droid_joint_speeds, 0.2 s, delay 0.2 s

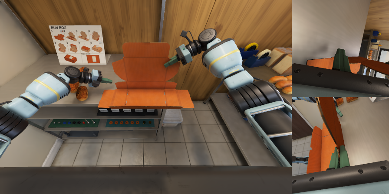R joints 100 18 -41 44 99 -90 -68, 672 -114 1017, -2 82 -58, 100 0 -4, 3. L joints 89 41 -66 61 118 -49 8, 694 242 875, 42 -71 -57, 1 -62 78, 0. Torso joints 412. Base. Head 0 50. Camera 188 0 1314, 64 0 -77, 0 -100 0

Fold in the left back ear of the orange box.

[0.10, -0.10, -0.07, -0.28, -0.09, -0.03, -0.14, 1.00, -0.08, -0.13, -0.06, 0.24, -0.21, 0.31, 0.30, 1.00, 0.000, 0.000, 0.000, 0.00, 0.00, 0.00]
